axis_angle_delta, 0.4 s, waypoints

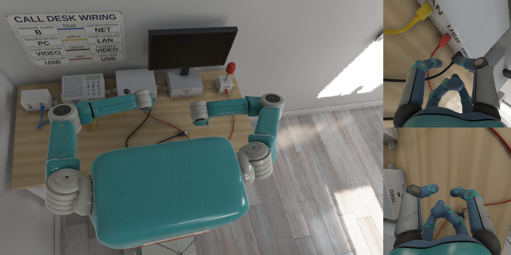R 368 -238 93, 26 -28 -93, -62 68 -38, 0, tips 0 -30 123, 17 0 123, 0 -17 79, -17 0 123. L 501 1 78, 45 -15 -88, 89 15 43, 0, tips 0 30 123, 22 0 123, 0 17 79, -22 0 123. Base. Camera -165 91 1196, 40 -22 -89, -21 -97 15

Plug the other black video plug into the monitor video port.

right position: -0.6 10.9 -2.6; rotation: 0.00 0.00 -1.00 27.0; thumb: 0.0 0.0 0.0; index: 0.0 0.0 0.0; middle: 0.0 0.0 0.0; ring: 0.0 0.0 0.0
left position: -5.8 13.6 6.3; rotation: 0.73 0.57 -0.37 10.0; thumb: 0.0 -0.1 0.0; index: 0.0 0.0 0.0; middle: 0.0 0.0 0.0; ring: -0.1 0.0 -0.1
base: 0.0 0.0 0.0
